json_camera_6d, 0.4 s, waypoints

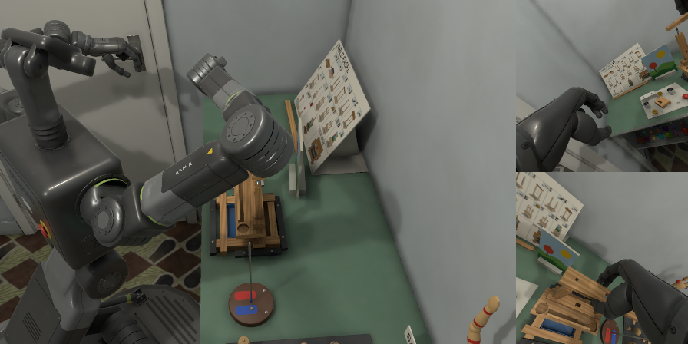R -6 -82 1090, 0 72 69, 100 1 -2, 27, tips 15 25 124, 23 67 125, 6 68 125, -10 42 56, -22 42 51. L -386 -311 1320, 41 55 73, -86 51 10, 22, tips 15 -28 124, 24 -66 125, 6 -65 125, -10 -40 66, -21 -39 60. Base. Camera 1021, 0 -71 -71
{"right": {"position": [-0.006, -0.082, 1.090], "rotation": [0.022, -0.689, 0.725, 1.000, 0.013, -0.017], "gripper": 0.027, "thumb": [0.015, 0.025, 0.124], "index": [0.023, 0.067, 0.125], "middle": [0.006, 0.068, 0.125], "ring": [-0.010, 0.042, 0.056], "little": [-0.022, 0.042, 0.051]}, "left": {"position": [-0.386, -0.311, 1.320], "rotation": [0.320, 0.666, -0.674, -0.856, 0.508, 0.096], "gripper": 0.022, "thumb": [0.015, -0.028, 0.124], "index": [0.024, -0.066, 0.125], "middle": [0.006, -0.065, 0.125], "ring": [-0.010, -0.040, 0.066], "little": [-0.021, -0.039, 0.060]}, "base": [0.000, 0.000, 0.000]}

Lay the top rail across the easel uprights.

{"right": {"position": [-0.007, -0.072, 1.096], "rotation": [0.022, -0.688, 0.725, 1.000, 0.006, -0.024], "gripper": 0.012, "thumb": [0.016, 0.044, 0.119], "index": [0.022, 0.058, 0.123], "middle": [0.006, 0.059, 0.122], "ring": [-0.010, 0.042, 0.057], "little": [-0.022, 0.042, 0.050]}, "left": {"position": [-0.385, -0.311, 1.320], "rotation": [0.320, 0.666, -0.674, -0.856, 0.509, 0.097], "gripper": 0.023, "thumb": [0.015, -0.028, 0.124], "index": [0.024, -0.066, 0.126], "middle": [0.006, -0.065, 0.125], "ring": [-0.010, -0.040, 0.066], "little": [-0.022, -0.039, 0.059]}, "base": [0.000, 0.000, 0.000]}
